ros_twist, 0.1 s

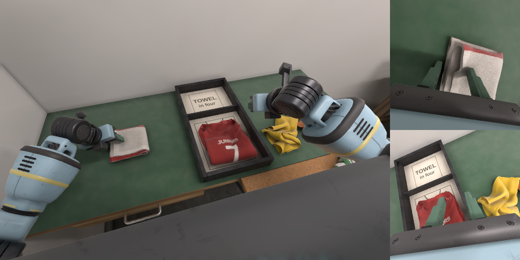R 491 -335 979, 65 -11 -75, -18 -98 -1, 40. L 587 183 823, 37 -22 -90, 1 -97 24, 53. Base. Head -15 52. Camera 130 -20 1398, 59 -16 -79, -26 -97 0

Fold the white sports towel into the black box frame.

right_twist: {linear: {x: 0.000, y: 0.000, z: 0.000}, angular: {x: 0.00, y: 0.00, z: 0.00}}
right_gripper: {position: 0.040}
left_twist: {linear: {x: 0.000, y: 0.000, z: 0.000}, angular: {x: 0.00, y: 0.00, z: 0.00}}
left_gripper: {position: 0.053}
cmd_vel: {linear: {x: 0.000, y: 0.000}, angular: {z: 0.00}}
head: {pan: 0.00, tilt: 0.00}
